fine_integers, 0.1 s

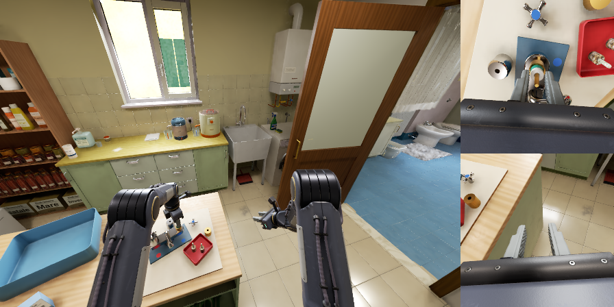R 561 -226 139, 64 43 -64, 56 -83 0, 34. L 602 191 112, 0 0 -100, -85 -53 0, 23. Base. Camera 64 -13 823, 85 -12 -51, -13 -99 0
56118,-22562,13940,-25274,-7667,-11829,3398,60155,19086,11170,-27435,15289,-4,2340,0,0,0

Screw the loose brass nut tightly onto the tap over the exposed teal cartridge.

56110,-22567,13945,-25277,-7673,-11842,3398,60146,18622,11577,-27423,15287,-3,4941,-12,0,0
